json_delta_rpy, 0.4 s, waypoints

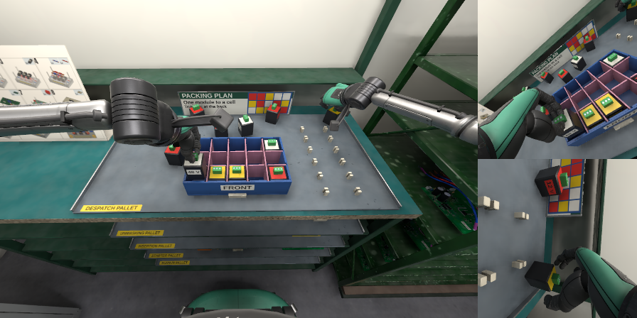R 710 -376 78, 41 -58 -70, 81 59 -1, 62, tips 15 8 124, 24 85 125, 6 85 125, -10 40 66, -22 39 59. L 421 106 142, 2 0 -100, -100 -1 -2, 9, tips 15 -36 124, 24 -60 125, 7 -60 125, -10 -43 56, -22 -42 51. Base. Head -1 43. Camera 125 -1 462, 66 -1 -75, -1 -100 0

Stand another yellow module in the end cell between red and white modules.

{"right": {"position": {"x": 5.7, "y": 1.5, "z": -21.3}, "rotation": {"roll": 0.0, "pitch": 0.0, "yaw": -0.5}, "grip": 0.51, "thumb": {"thumb_x": 0.1, "thumb_y": 7.1, "thumb_z": 0.0}, "index": {"index_x": 0.0, "index_y": -7.3, "index_z": 0.0}, "middle": {"middle_x": 0.0, "middle_y": -7.3, "middle_z": 0.0}, "ring": {"ring_x": -0.1, "ring_y": -1.0, "ring_z": -0.9}, "little": {"little_x": 0.2, "little_y": 0.0, "little_z": 0.0}}, "left": {"position": {"x": -0.3, "y": -0.9, "z": -38.4}, "rotation": {"roll": 0.5, "pitch": 0.0, "yaw": -1.6}, "grip": 0.00, "thumb": {"thumb_x": 2.0, "thumb_y": -20.0, "thumb_z": -8.0}, "index": {"index_x": -1.9, "index_y": 10.7, "index_z": -3.8}, "middle": {"middle_x": -1.0, "middle_y": 10.9, "middle_z": -5.0}, "ring": {"ring_x": -0.1, "ring_y": -0.2, "ring_z": 0.0}, "little": {"little_x": 0.7, "little_y": 0.8, "little_z": 0.4}}}
